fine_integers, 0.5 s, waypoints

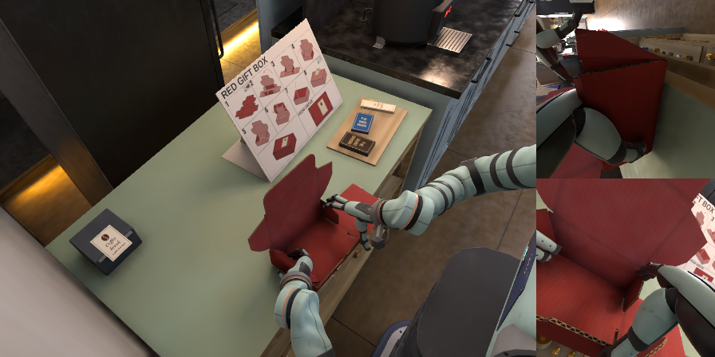R 417 -49 53, 17 19 -97, 95 -28 12, 81, tips 13 -31 89, 18 110 90, 4 113 89. L 487 100 28, 73 -8 -68, 12 99 0, 35, tips 13 -19 104, 17 -69 105, 4 -62 106. Base. Camera 237 406 853, 42 -47 -78, -80 -60 -7
41653,-4934,5296,-24457,-18509,-3977,8060,1274,-3146,8878,1828,11040,8994,357,11293,8907,48715,9996,2750,1385,23189,-560,3460,1294,-1860,10394,1748,-6917,10539,368,-6242,10565,0,0,0

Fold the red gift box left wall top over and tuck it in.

41326,-4948,4827,-24482,-18543,-4071,8060,1236,-3191,8801,1827,11052,8985,267,10594,9307,48745,9995,2685,1364,23151,-547,3400,1300,-1839,10395,1747,-6961,10540,386,-6109,10528,-2,0,0
